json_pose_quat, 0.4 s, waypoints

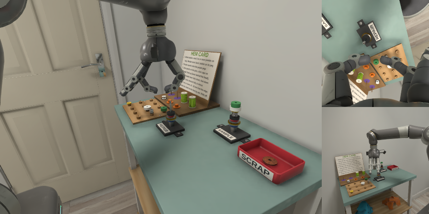R 539 165 125, 0 0 -100, -82 57 0, 22, tips 0 -24 158, 30 123 159, 0 21 160, -30 121 160. Base. Camera 293 -341 300, 40 84 -38, 89 -46 -8
{"arm": {"position": [0.539, 0.165, 0.125], "rotation": [0.001, 0.463, -0.886, 0.001], "gripper": 0.022, "thumb": [0.000, -0.024, 0.158], "index": [0.030, 0.123, 0.159], "middle": [0.000, 0.021, 0.160], "ring": [-0.030, 0.121, 0.160]}, "base": [0.000, 0.000, 0.000]}

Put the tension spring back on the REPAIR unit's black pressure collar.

{"arm": {"position": [0.527, 0.236, 0.090], "rotation": [0.001, 0.578, -0.816, 0.002], "gripper": 0.023, "index": [0.030, 0.125, 0.157], "ring": [-0.030, 0.126, 0.156]}}
